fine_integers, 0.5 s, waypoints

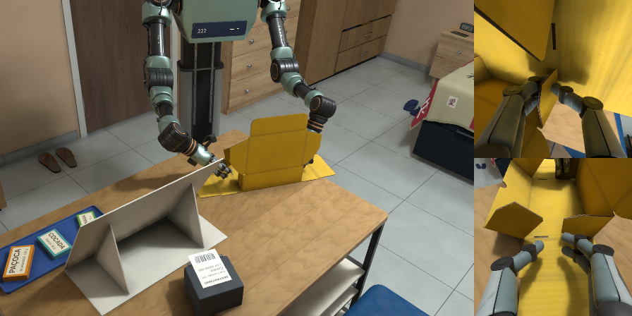R 609 -139 42, 7 76 -64, 100 -3 7, 27, tips 0 -23 146, 12 21 147, -12 21 147. L 656 124 31, 22 -41 -88, 13 91 -40, 0, tips 0 5 143, 12 -9 147, -12 -9 147. Base. Camera 1807 -626 955, -76 34 -56, 36 93 7
60923,-13870,4217,-17223,-17267,-8717,2684,0,-2278,14580,1151,2116,14694,-1151,2116,14694,65600,12360,3058,1125,28302,-6105,0,0,492,14319,1151,-921,14684,-1152,-879,14666,0,0,0

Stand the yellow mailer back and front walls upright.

61023,-13879,4106,-17230,-17258,-8698,12610,0,-10167,12680,1151,10230,12899,-1151,10230,12899,65616,12301,2243,1100,28422,-6112,0,0,-33,14203,1151,979,13684,-1152,810,13873,-11,3,5
